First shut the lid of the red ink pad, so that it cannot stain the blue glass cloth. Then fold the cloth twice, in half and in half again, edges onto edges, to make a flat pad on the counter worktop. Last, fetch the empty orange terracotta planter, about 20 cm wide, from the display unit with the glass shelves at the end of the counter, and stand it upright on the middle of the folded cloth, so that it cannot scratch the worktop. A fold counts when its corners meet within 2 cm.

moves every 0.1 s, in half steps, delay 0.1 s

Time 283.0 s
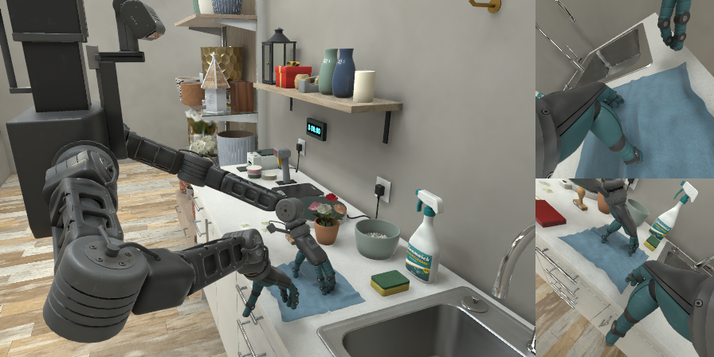C519 R499649438486599500583511555096t515488623i521606624m504606625r487607622e446570347 L529664484497600496431501572096t516508622i521394624m504393625r487393622e438595545

Lt500500501
hold
hold
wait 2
Lt499500499m499502501
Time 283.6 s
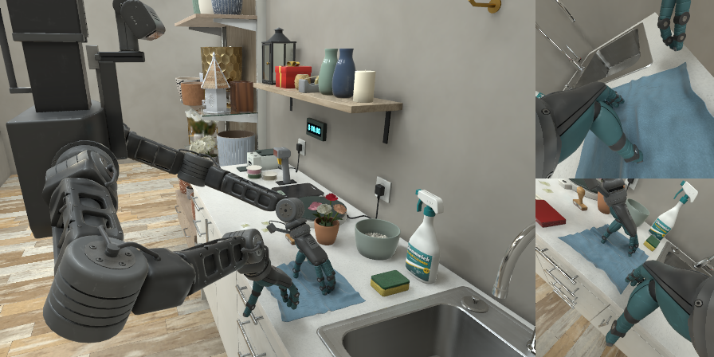C519 R499649438486599500583511555096t515488623i521606624m504606625r487607622e446570347 L529664484497600496431501572096t516508623i521394624m504393625r487393622e438595545

hold
Lt499500500
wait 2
Lm500502501
hold
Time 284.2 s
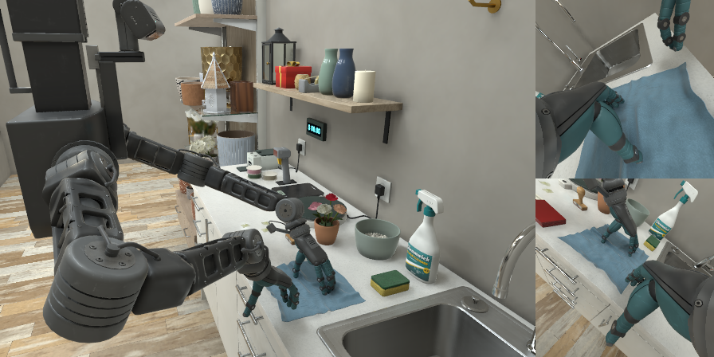C519 R499649438486599500583511555096t515488623i521606624m504606625r487607622e446570347 L529664484497600496431501572096t515508623i521394624m504394625r487393622e438595545

Lt500499500
hold
hold
hold
hold
hold
Lt500499500
hold
Lt501499500
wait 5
Lm500503500
Lt500499501
hold
hold
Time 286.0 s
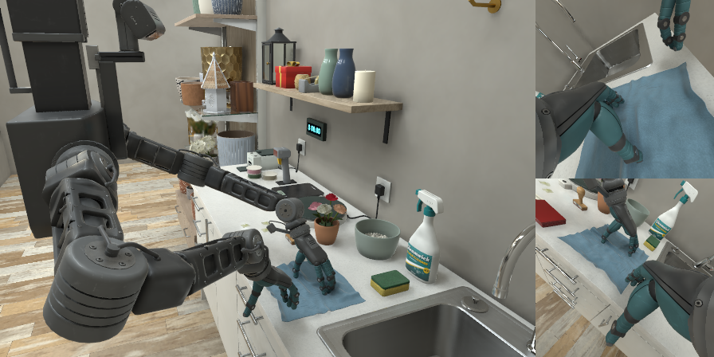C519 R499649438486599500583511555096t515488623i521606624m504606625r487607622e446570347 L529664484497600496431501572096t516508623i521394624m504394625r487393622e438595545

Lm500502501
Lt500500499
hold
hold
Lt500499501
